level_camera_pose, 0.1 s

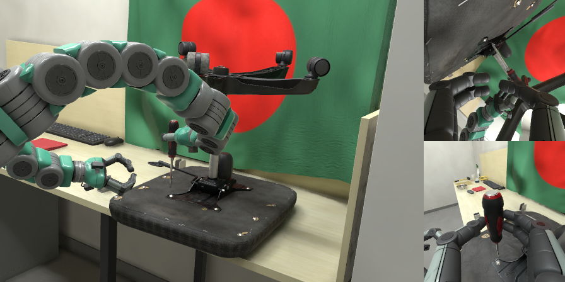R -88 333 1329, -48 26 84, 87 1 49, 25, tips 0 -21 144, 12 21 146, -12 21 145. L -194 435 1262, 89 13 44, -27 -63 73, 12, tips 0 15 129, 12 -14 130, -12 -14 130. Camera 591, 2 25 97, 100 -7 0
R478583582452526584587501549025t500500500i500500500m500500500 L452609565589513544473437573012t500500500i500500500m500500500

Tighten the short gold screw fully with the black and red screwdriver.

R480587581436526572575502566010t500528487i500476490m500479491
